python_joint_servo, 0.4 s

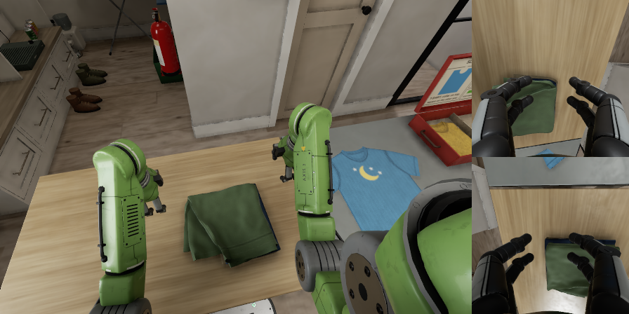R joints 13 -25 68 79 124 146 -71, 465 -276 1037, 18 0 -98, -98 -1 -18, 58, tips 19 -37 147, 18 38 146, -18 37 146, -18 -37 147. L joints -9 -27 67 83 118 148 -50, 458 142 1037, 18 0 -98, 98 1 18, 58, tips 18 37 147, 18 -37 147, -18 -37 146, -18 37 147. Torso joints 817. Base. Camera 103 -19 1654, 57 -15 -81, -25 -97 0
right.servo_j([0.228, -0.437, 1.188, 1.382, 2.160, 2.554, -1.245])
right.gripper.move(0.058)
right.move_thumb(0.019, -0.037, 0.147)
right.move_index(0.018, 0.038, 0.146)
right.move_middle(-0.018, 0.037, 0.146)
right.move_ring(-0.018, -0.037, 0.147)
left.servo_j([-0.164, -0.473, 1.172, 1.449, 2.068, 2.576, -0.881])
left.gripper.move(0.058)
left.move_thumb(0.018, 0.037, 0.147)
left.move_index(0.018, -0.037, 0.147)
left.move_middle(-0.018, -0.037, 0.146)
left.move_ring(-0.018, 0.037, 0.147)
torso.move(0.817)
base.move(0.000, 0.000, 0.000)

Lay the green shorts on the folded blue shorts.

right.servo_j([0.368, -0.451, 1.107, 1.514, 2.318, 2.435, -1.265])
right.move_thumb(0.018, -0.038, 0.147)
right.move_index(0.018, 0.037, 0.146)
right.move_ring(-0.018, -0.038, 0.147)
left.servo_j([-0.051, -0.541, 1.095, 1.634, 2.181, 2.445, -0.889])
left.move_index(0.018, -0.038, 0.146)
left.move_ring(-0.018, 0.038, 0.147)
